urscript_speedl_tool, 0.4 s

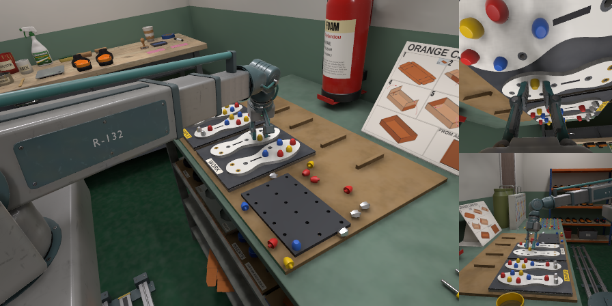R 40 461 817, -7 94 34, -98 0 -19, 26. Base. Camera 525, -7 54 84, 99 12 0

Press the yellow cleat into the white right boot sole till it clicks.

speedl(in_tool([-0.017, -0.001, -0.017, 0.01, 0.64, 0.00]), a=5)
rq_move(254)
set_base([0.000, 0.000, 0.000])
